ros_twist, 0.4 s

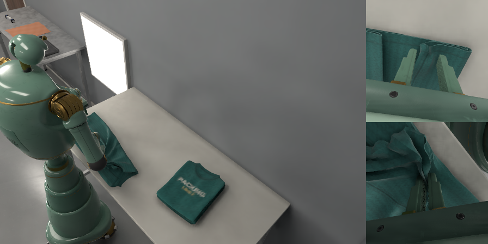R 177 -146 22, 1 -1 -100, -74 68 -2, 6. L 398 234 51, 16 -2 -99, 97 -18 16, 33. Base. Camera -526 -1205 1496, 62 39 -68, 57 -82 5

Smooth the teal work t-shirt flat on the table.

right_twist: {linear: {x: -0.004, y: 0.002, z: 0.000}, angular: {x: 0.00, y: 0.00, z: 0.00}}
right_gripper: {position: 0.007}
left_twist: {linear: {x: 0.000, y: 0.000, z: 0.000}, angular: {x: 0.00, y: 0.00, z: 0.00}}
left_gripper: {position: 0.033}
cmd_vel: {linear: {x: 0.000, y: 0.000}, angular: {z: 0.000}}
